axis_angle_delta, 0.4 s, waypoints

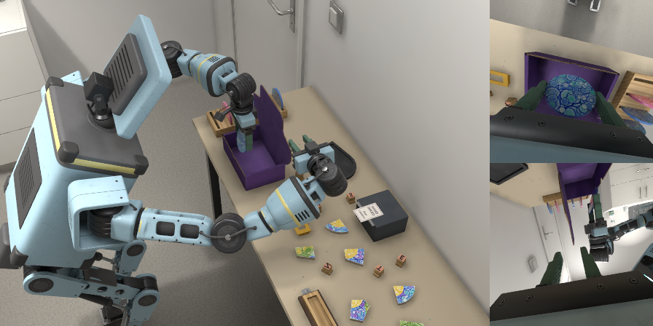R 664 -204 257, -2 98 -19, -100 -3 -3, 35. L 560 -1 133, 0 -1 -100, -1 100 -1, 89. Base. Camera 138 -1341 1455, 21 67 -72, 94 -34 -4

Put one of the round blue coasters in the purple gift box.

right position: 0.0 0.0 0.0
left position: 0.2 -0.2 -7.1; rotation: 0.00 -0.25 0.97 0.5; gripper: 8.5
